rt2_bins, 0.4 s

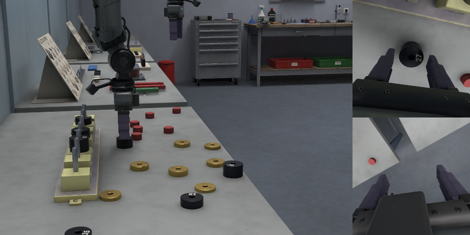R 349 -535 272, 0 0 -100, 0 -100 0, 94. L 368 136 44, 0 0 -100, 34 -94 0, 62. Base. Camera -71 1508 415, 20 -95 -22, -98 -20 -1

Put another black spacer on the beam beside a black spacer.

0 128 128 128 128 128 128 0 128 128 115 127 128 128 187 128 128 128
